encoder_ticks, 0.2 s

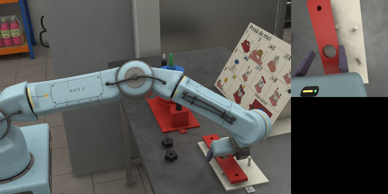R joints 3 77 -40 47 36 104 17, 731 -94 27, 0 54 -84, 100 0 0, 68. Torso joints 529. Base. Camera 309 -951 736, 17 87 -47, 97 -22 -5
2085,2928,1597,2583,2462,3237,2239,68,529,0,0,2048

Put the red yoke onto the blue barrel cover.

2085,2927,1597,2584,2462,3237,2239,68,529,0,0,2048
